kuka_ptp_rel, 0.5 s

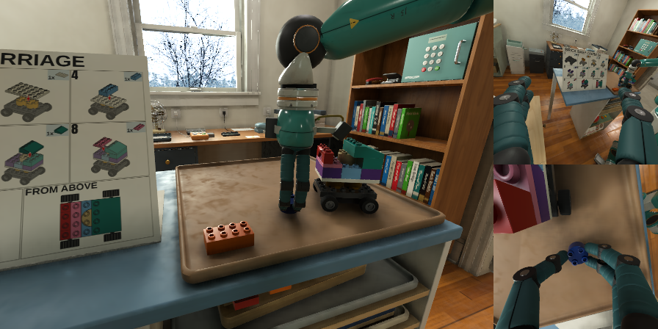R joints 72 94 -74 120 -88 71 92, 369 -369 915, 2 1 -100, -64 77 -1, 23, tips 0 -19 145, 12 21 146, -12 21 146. L joints 19 63 43 88 -59 88 -121, 421 455 1199, 58 -79 -19, -76 -61 22, 126, tips 0 75 145, 12 -74 147, -12 -74 147. Torso joints 480. Base. Head -45 17. Camera 173 -67 1081, 67 -68 -29, -71 -70 0

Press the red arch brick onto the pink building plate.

R: PTP_REL {A1 -0.51, A2 0.14, A3 -0.19, A4 0.22, A5 -0.45, A6 -0.62, A7 -0.05}
R: GRIP(8.2)
L: PTP_REL {A1 -0.06, A2 -0.01, A3 0.08, A4 0.12, A5 0.02, A6 -0.02, A7 0.07}
